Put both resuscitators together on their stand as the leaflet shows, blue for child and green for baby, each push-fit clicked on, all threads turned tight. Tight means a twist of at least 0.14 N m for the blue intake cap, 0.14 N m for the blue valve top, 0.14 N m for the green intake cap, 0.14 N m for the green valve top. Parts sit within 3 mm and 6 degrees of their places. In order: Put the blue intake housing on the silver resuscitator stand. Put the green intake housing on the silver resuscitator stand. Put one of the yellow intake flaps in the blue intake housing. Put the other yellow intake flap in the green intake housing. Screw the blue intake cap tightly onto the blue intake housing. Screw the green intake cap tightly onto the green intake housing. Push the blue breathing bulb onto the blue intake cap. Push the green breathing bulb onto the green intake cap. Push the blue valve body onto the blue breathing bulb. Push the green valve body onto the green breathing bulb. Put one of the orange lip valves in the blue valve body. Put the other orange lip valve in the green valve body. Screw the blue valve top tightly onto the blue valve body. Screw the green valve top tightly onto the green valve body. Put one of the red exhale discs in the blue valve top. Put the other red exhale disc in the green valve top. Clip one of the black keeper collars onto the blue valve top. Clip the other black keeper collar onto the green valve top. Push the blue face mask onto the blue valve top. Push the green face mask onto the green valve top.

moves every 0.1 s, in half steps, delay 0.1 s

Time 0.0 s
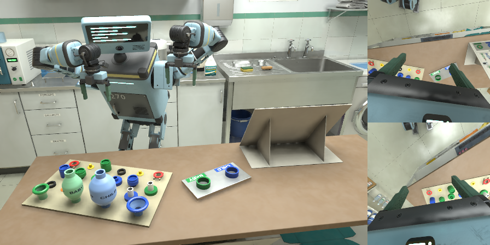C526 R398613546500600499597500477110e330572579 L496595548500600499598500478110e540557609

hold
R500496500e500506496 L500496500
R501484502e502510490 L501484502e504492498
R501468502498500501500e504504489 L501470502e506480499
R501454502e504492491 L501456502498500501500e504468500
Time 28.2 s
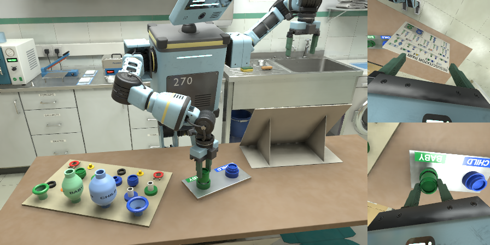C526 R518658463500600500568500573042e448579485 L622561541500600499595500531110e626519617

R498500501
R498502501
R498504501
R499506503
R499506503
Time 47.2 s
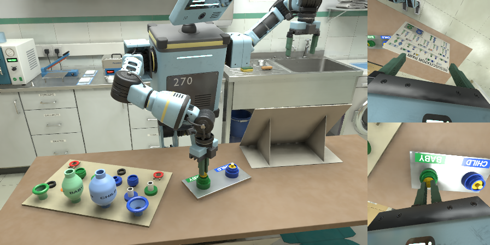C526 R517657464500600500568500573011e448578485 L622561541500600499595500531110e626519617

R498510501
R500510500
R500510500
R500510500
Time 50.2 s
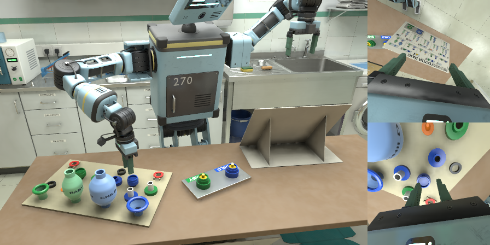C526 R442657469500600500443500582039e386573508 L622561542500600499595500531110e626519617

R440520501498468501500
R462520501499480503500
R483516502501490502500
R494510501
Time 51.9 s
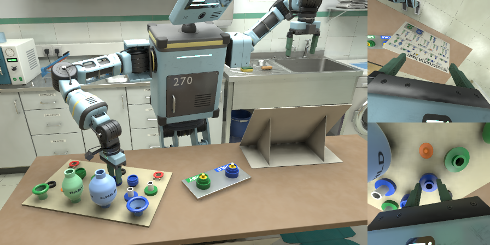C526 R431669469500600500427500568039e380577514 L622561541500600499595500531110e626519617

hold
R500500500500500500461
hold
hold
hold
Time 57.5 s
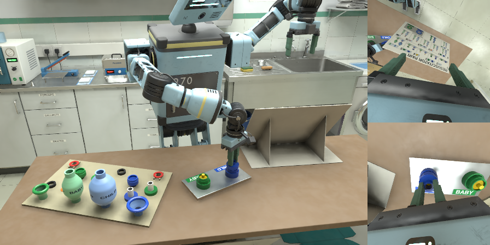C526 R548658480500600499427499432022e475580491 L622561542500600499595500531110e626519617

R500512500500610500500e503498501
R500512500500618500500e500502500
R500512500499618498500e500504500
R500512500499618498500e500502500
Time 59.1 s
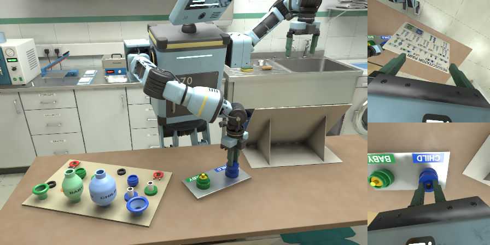C526 R548658480500600499588500548022e477577491 L622561542500600499595500531110e626519617

R498512501500618500500e504500503
R498512501500618500500e503500501
R498512501500618500500e504500500
R498512501500610500510e504498500
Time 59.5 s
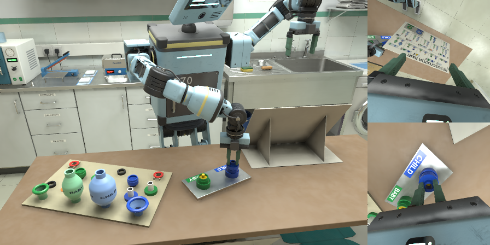C526 R548658480500600499594499465022e477576491 L622562542500600499595500531110e626519617

R498506501500570500500
R498500501500518500500
R498498501500458500500
R500498500500410500500
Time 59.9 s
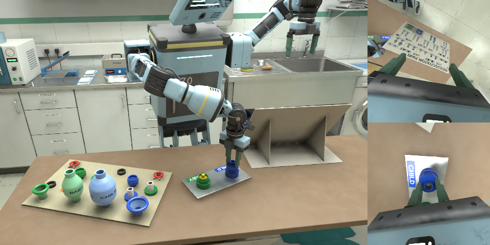C526 R548658480500600499576499435032e477575491 L622562541500600500595500531110e626519617

R500500500501390502500e501506502
R500500500499386503500
R500500500500384500500
R500502500500384500500e497506499
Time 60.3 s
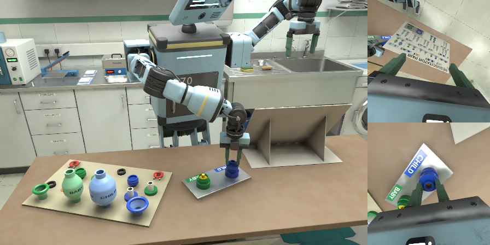C526 R548658480500600499600500509032e476577491 L622561542500600499595500531110e626519617

R500502500500384500500
R500500500500386500500
R498502501501386502500e500504500
R500500500499386503500
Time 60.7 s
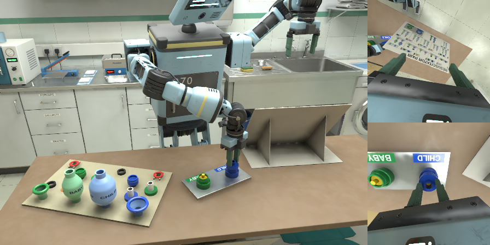C526 R548658480500600499558500582032e476578491 L622561542500600499595500531110e626519617

R502500499498386501500
R500502500500384500500e498504501
R498502501500384500500
R500500500500384500500
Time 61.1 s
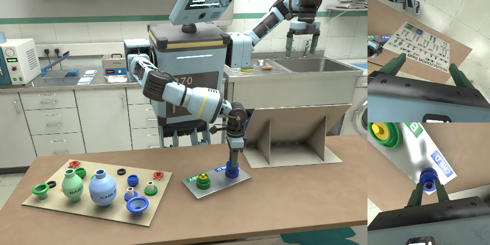C526 R548658480500600499477501597032e476579491 L622561542500600499595500531110e626519617

R500504500501386502500e502504499
R499500498499386503500
R500500500498386501500
R500500500500386500500e498502501
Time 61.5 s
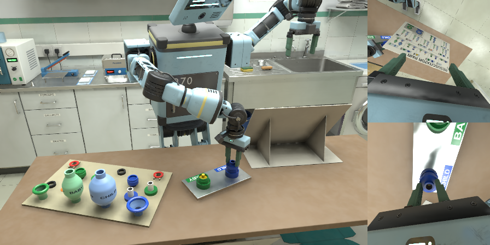C526 R548658480500600499411500546032e475580491 L622562541500600500595500531110e626519617

R500502500501386502500
R500500500500390500500
R501504502500424500500e499500498
R500502500500460500468
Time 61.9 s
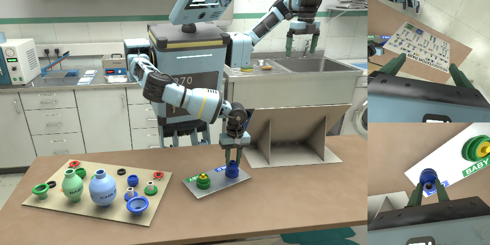C526 R548658480500600499405500468032e475580491 L622561541500600499595500531110e626519617

R500500500500484500500
hold
hold
hold
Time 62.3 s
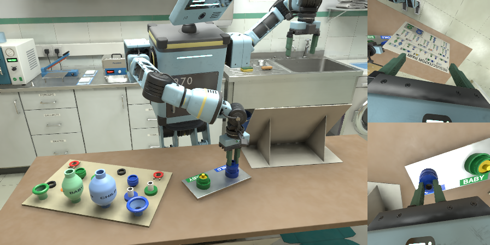C526 R548658480500600499409500458022e475580491 L622561541500600499595500531110e626519617

hold
R500506500
R500510500500508500500
R500512500500548500500
R500512500500592500500e503504501
R500512500500614500500e503502501
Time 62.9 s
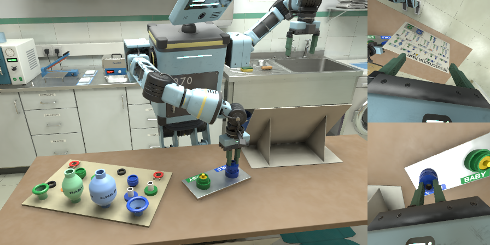C526 R548658480500600499402500480022e476580491 L622561542500600499595500531110e626519617

R500512500500618500500e503502501
R500512500500618500500e501502502
R500512500499620498500e500502500
R500512500499620498500e500502500
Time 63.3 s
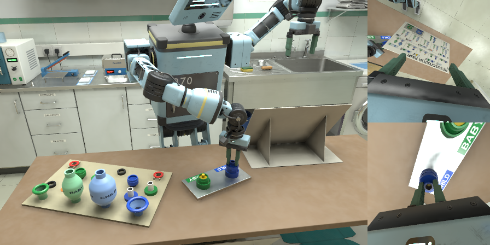C526 R548658480500600499421500562022e476579491 L622561542500600499595500531110e626519617

R500512500501618497500e500504500
R502512499501618497500e501502502
R502512499499620498500e503502501
R502512499499618498500e503502501
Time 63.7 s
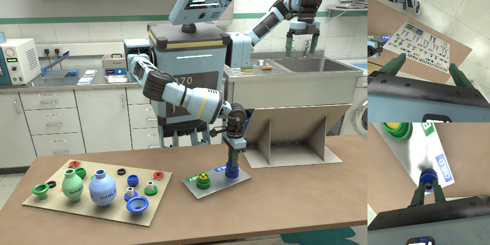C526 R548659480500600499496501600022e476579491 L622561542500600499595500531110e626519617

R502512499499620498500e502502499
R502512499499620498500e503502501
R500512500499618498500e503502501
R500512500499618498500e501500502
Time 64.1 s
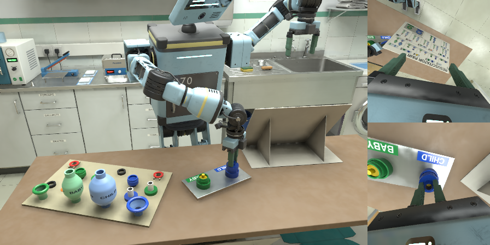C526 R548659480500600499574501567022e476578491 L622561542500600499595500531110e626519617

R500512500500620500500e503502501
R501512497500618500500e503502501
R499512498499620498500e503500501
R499512498499620498500e503498501
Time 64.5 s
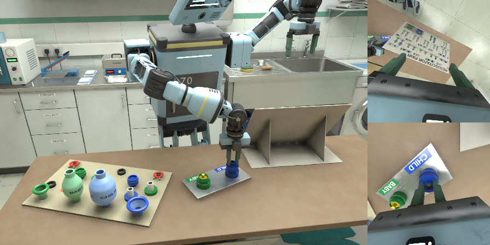C526 R548659480500600499599500487022e477577491 L622562542500600500595500531110e626519617

R499510498500610500510e503498501
R500506500500570500500
R500500500498520501500
R499498498498458501500
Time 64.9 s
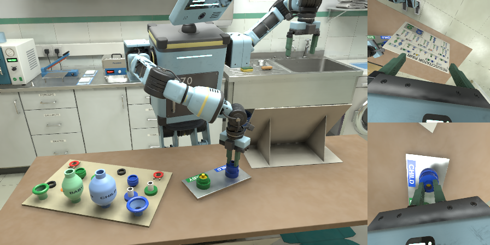C526 R548659480500600499573500431022e477576491 L622562541500600500595500531110e626519617

R500498500500410500500
R500500500500390500500e497504499
R501502502500386500500
R500500500500386500500
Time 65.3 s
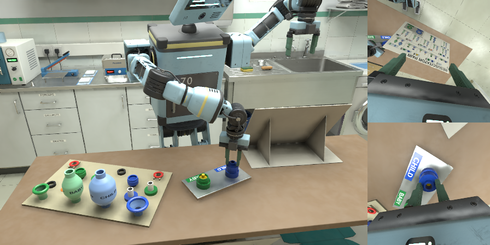C526 R548658480500600499599500488032e476577491 L622561542500600499595500531110e626519617

R500502500501384502500e498504501
R500500500501386502500
R500500500500384500500
R500502500500386500500e498502501
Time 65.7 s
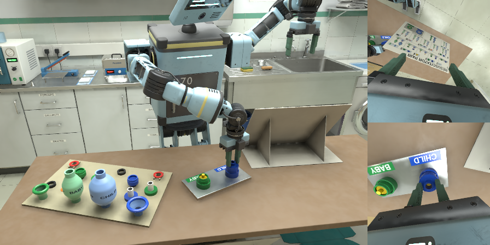C526 R548658480500600499574501567032e476579491 L622561542500600499595500531110e626519617

R500502500500386500500
R500500500500384500500
R498504501501384502500e500504500
R500500500498384501500
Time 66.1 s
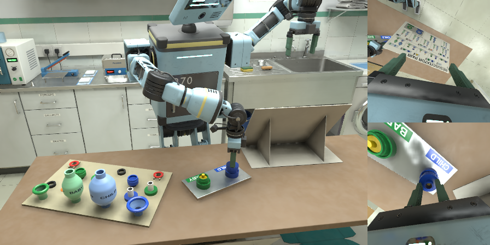C526 R548659480500600499498501600032e476579491 L622561541500600499595500531110e626519617

R502498499498384501500
R500502500501386502500e500504500
R500502500501386502500
R500500500500386500500
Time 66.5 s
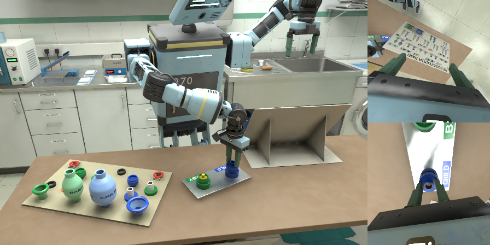C526 R548659480500600499423500564032e476580491 L622561541500600499595500531110e626519617

R500500500500384500500e498500501
R500500500500384500500
R500500500500392500500
R498504501500424500500e500500500
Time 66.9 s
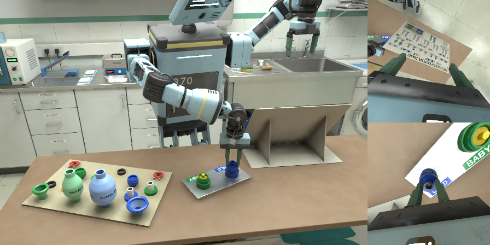C526 R548658480500600499401500484032e475581491 L622561542500600499595500531110e626519617

R500502500500460500468
R502500499500484500500
hold
hold
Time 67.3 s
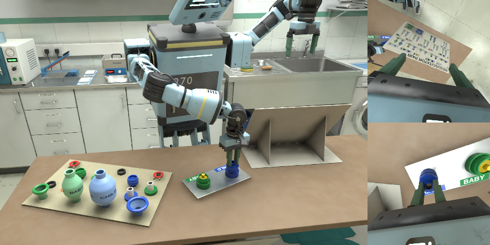C526 R548658480500600499410500457022e476580491 L622561542500600499595500531110e626519617

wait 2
R498510501
R498518501500508500500
R498524501500548500500
R500530500500592500500
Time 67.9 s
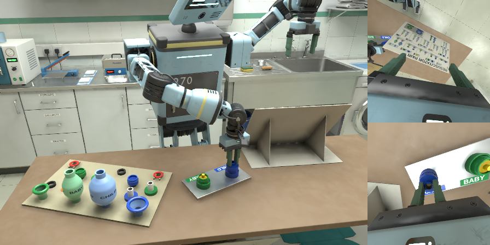C526 R548659480500600499407500463022e476581491 L622561542500600499595500531110e626519617

R500536500500614500500e505516502
R498540501502618499500e504514500
R498540501502618499500e503518501
R498540501502620499500e504520503
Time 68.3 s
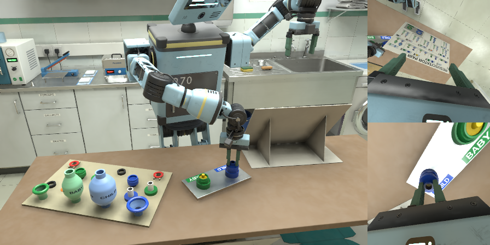C526 R548659480500600499410501543022e476581491 L621562542500600500595500531110e626519617

R500540500500620500500e504518503
R500540500500618500500e503518501
R500538500499618498500e501520502
R500538500499618498500e499518503
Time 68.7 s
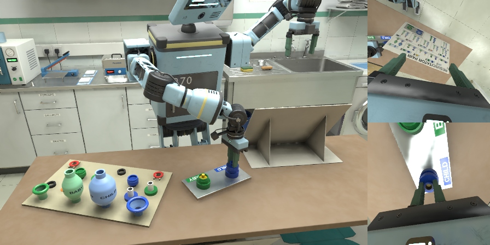C526 R548659480500600499475501597022e476580491 L621562542500600500595500531110e626519617

R500540500499618498500e502516504
R500540500499620498500e503516501
R500540500500620500500e503518501
R500540500500618500500e502518504
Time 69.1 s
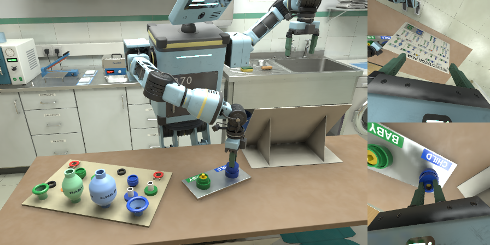C526 R548659480500600499558501581022e477580491 L621562542500600500595500531110e626519617

R500540500499618498500e502516504
R499538498499618498500e502516504
R499538498499620498500e501516502
R499538498500616500500e501516502
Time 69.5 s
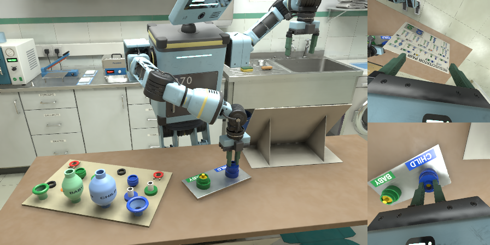C526 R548659480500600499600500509022e477579491 L621561542500600499595500531110e626519617

R503502496500480500500 L504502494
hold
hold
hold
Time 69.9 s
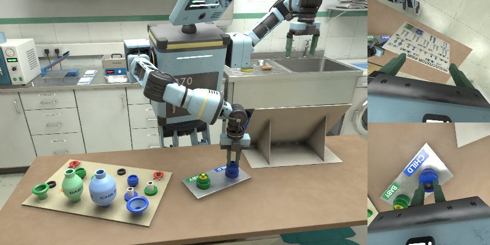C526 R548659480499600500600501506022e476580491 L622562541500600500595500531110e626519617

hold
R503500496500500500516
R503498496
hold
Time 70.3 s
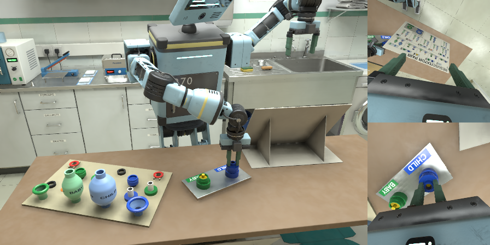C526 R548659480499600500600501506037e477580491 L622561541500600499595500531110e626519617

hold
R499502503
hold
hold
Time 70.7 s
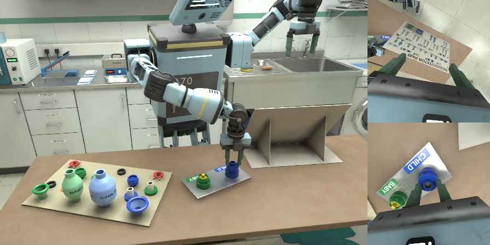C526 R548658480500600499600500507038e477579491 L622561541500600499595500531110e626519617

hold
hold
L500502500
R500504500
R500506500
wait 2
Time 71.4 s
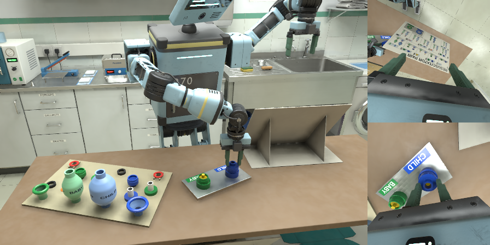C526 R548659480500600499600501507038e477580491 L622561541500600499595500531110e626519617

hold
R496478502500498500500
R489458501500496500500
R461456497500486500500e456460484
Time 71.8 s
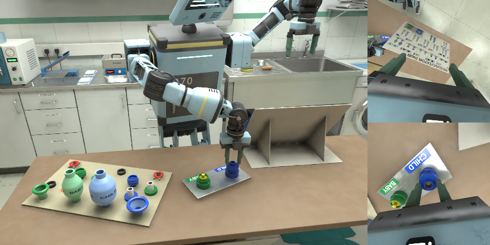C526 R548654480500600499600500508038e475577490 L622562541500600499595500531110e626519617

R426470495500472500500
R395482492500460500500
R377494492502454499500
R368500491500450500500e376482484
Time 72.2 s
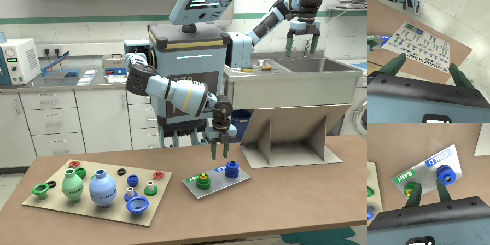C526 R527650479501600499594500534038e454571485 L622562541500600499595500531110e626519617

R368504492501450502500e377482497
R369508494501450502500e377490506
R366510492501448502500e376494516
R366512492501448502500e377498526
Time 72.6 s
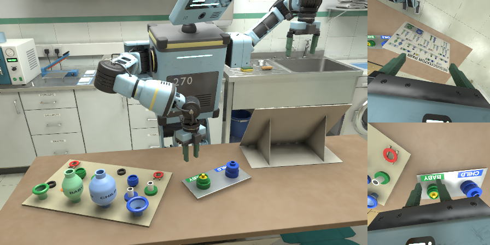C526 R502651478501600499577500563038e434568485 L622562541500600499595500531110e626519617

R369508490500450500500e384498536
R367510493501450502500
R369512494501450502500
R368510492500448500500
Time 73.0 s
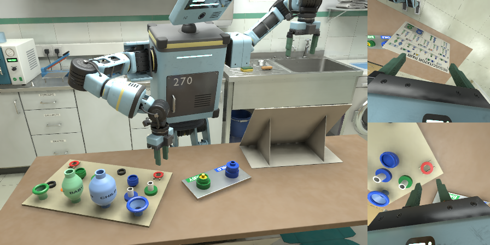C526 R470653476501600499544500590038e401569497 L622562541500600499595500531110e626519617

R368512492501450502500e401506570
R368512492499450503500
R370512492498448501500
R370512492500448500500
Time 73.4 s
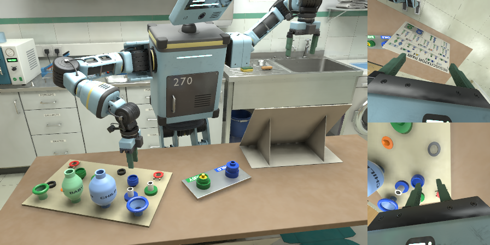C526 R442656475501600499508501600038e381571514 L622562541500600499595500531110e626519617

R372512491501450502500
R386514492501456502500
R405518494499462503500
R433522496498472501500
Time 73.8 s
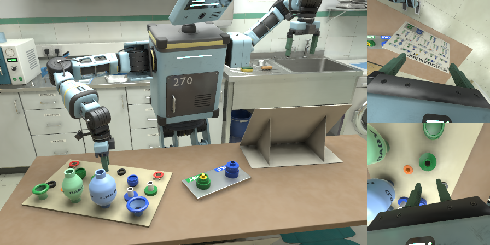C526 R419658474501600500479501598038e372574526 L622562541500600499595500531110e626519617

R456522497500482500500
R477516498
R495510498
hold
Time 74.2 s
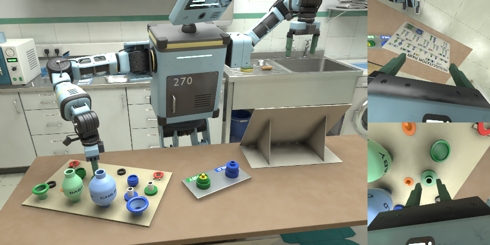C526 R411662474501600500468501595038e369576531 L622562541500600499595500531110e626519617

hold
hold
R500500500
hold
R500498500
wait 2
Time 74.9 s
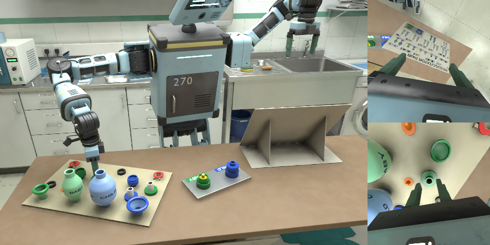C526 R411662474501600499468501595038e369576531 L622562541500600499595500531110e626519617

hold
R500514500
R501528502
R499532503501498502500
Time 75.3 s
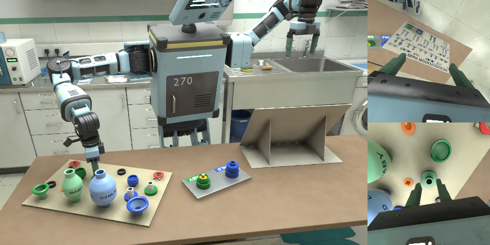C526 R411665474501600500468501595038e370576530 L622562541500600499595500531110e626519617

R498528501
R500518500
R500508500
hold
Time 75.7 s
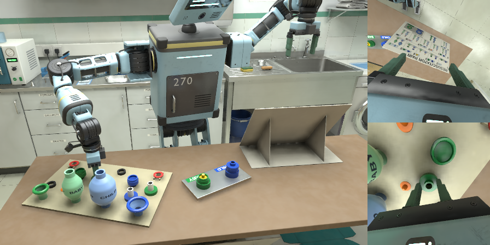C526 R411669474500600500467500595038e371577528 L622562541500600499595500531110e626519617

R500502500
hold
hold
R500500500500500500462
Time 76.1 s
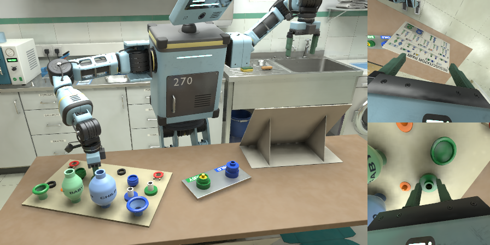C526 R411669474500600500467500594038e371577528 L622562541500600499595500531110e626519617

hold
hold
hold
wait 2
R504478500
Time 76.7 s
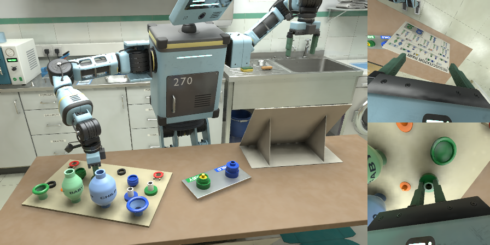C526 R411669474500600500467500594022e371577528 L622562541500600499595500531110e626519617

R511456499500496500500
R535442498500482500500
R564442494500466500500
R590454492500454500500
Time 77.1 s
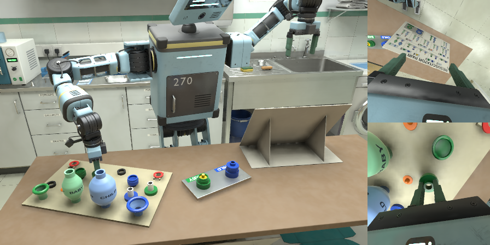C526 R416660474500600499459501591022e371575527 L622562541500600499595500531110e626519617

R606470489500446500500
R614482490500442500500
R614490491500440500500
R613496492500442500500
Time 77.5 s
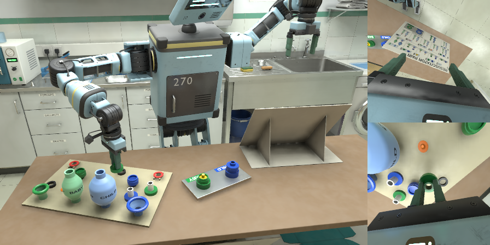C526 R439654471500600499426500567022e382573512 L622562541500600500595500531110e626519617

R612498491500442500500
R614498490500442500500
R614498490499442498500e590492439
R614494490499442498500
